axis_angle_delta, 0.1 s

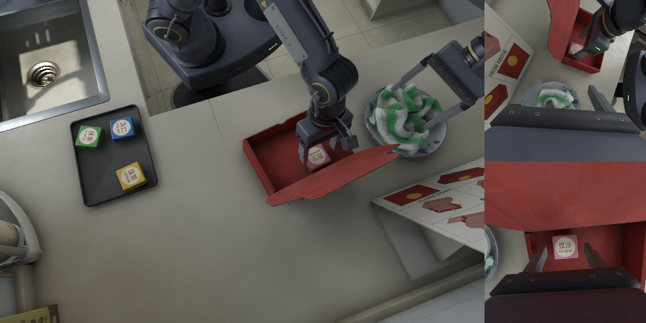R 551 -130 56, 22 -5 -97, -21 -98 0, 73. L 619 39 181, -15 -49 -86, -98 0 17, 92. Base. Camera 659 -453 748, -27 22 -94, 63 78 0

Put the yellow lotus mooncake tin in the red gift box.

right position: -2.0 -3.1 3.3; rotation: -0.69 0.60 -0.39 0.1
left position: 0.0 0.0 0.0; rotation: 0.99 0.07 0.10 0.1
base: 0.0 0.0 0.0
